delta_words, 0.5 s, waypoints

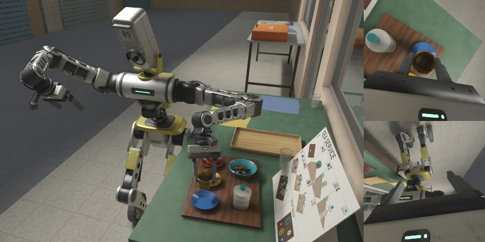R -468 490 1090, 33 81 49, -91 14 39, 110. L 84 641 810, 4 87 -49, -100 0 -9, 53. Base. Camera 755, 0 45 89, 100 0 0

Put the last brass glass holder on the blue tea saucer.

R tipaway 0 L right 1 down 40 near 21 tipaway 0 close 4 B500500500
